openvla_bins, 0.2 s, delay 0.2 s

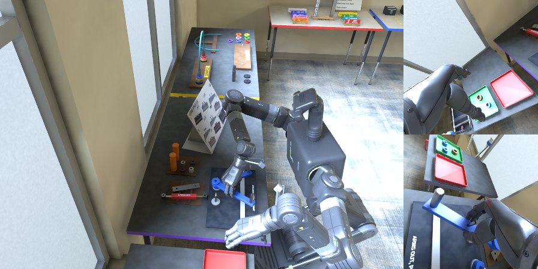R 148 273 1523, 0 77 63, -62 49 -61, 22, tips 14 26 125, 24 63 126, 6 63 126, -10 43 56, -22 42 51. L 149 348 1061, -1 77 63, 99 7 -8, 96, tips 15 12 123, 21 -106 124, 4 -106 125, -13 -107 122, -28 -104 102. Base. Camera 1313, 0 -77 -63

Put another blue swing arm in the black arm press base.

128 132 130 128 127 128 19 128 128 128 128 128 128 128 128 128 128 128 128 128 128 128 128 128 128 128 128 128 255 128 128 128 128 128 128 128 128 128 128 128 128 128 128 128 128 128 128
